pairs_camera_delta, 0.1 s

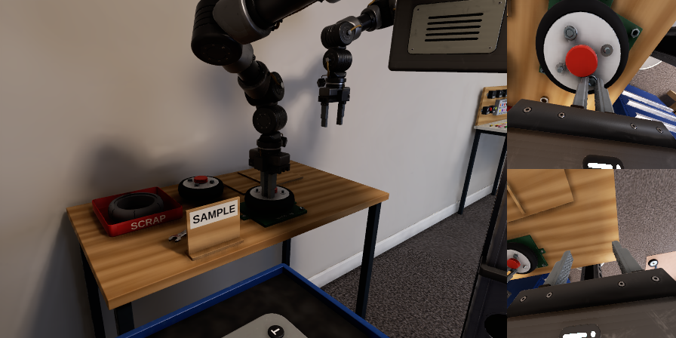R 278 -165 1145, -1 95 30, 80 -17 57, 70. L 41 67 915, -1 95 30, 73 21 -65, 13. Base. Camera 1255, 1 -95 -30

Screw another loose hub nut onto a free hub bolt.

R: position x=+0 y=+0 z=+0 | L: position x=+1 y=+0 z=+0 rotation rx=+0.3 ry=-26.7 rz=-8.5 grip=+15 | base forward=+0 left=+0 turn_left=+0.0
